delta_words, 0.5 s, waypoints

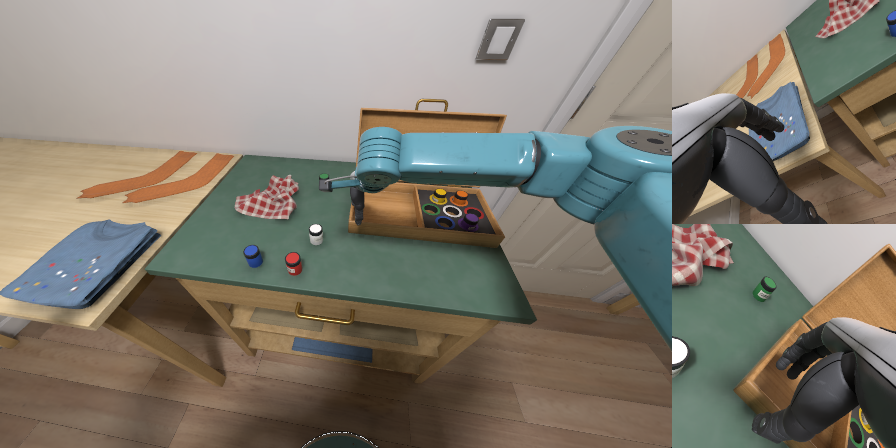R 53 363 415, 0 100 0, 1 0 100, 53, tips 15 13 124, 22 81 126, 4 81 125. L -495 267 61, 0 100 0, 12 0 -99, 96, tips 15 12 123, 21 -106 124, 4 -106 125. Base. Head -7 45. Camera 467, 0 70 71, 100 0 0

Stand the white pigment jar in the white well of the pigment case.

R left 109 down 14 near 10 ccw 3 close 1t500500500i500500500m500500500 L right 0 tipaway 0 B500500500 E501500
